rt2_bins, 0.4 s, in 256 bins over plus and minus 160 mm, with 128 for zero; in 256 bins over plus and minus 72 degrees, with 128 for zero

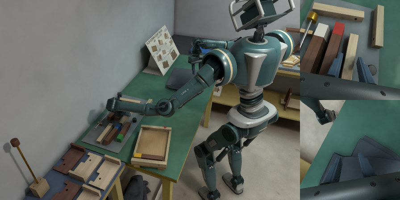R 428 8 141, -19 3 -98, 14 99 0, 40. L 388 588 46, 37 -50 -79, -81 -59 0, 35. Base. Camera -663 980 989, 70 -38 -60, -50 -87 -3

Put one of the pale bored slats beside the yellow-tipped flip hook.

0 128 128 128 128 128 128 161 128 128 119 128 128 128 175 128 128 128
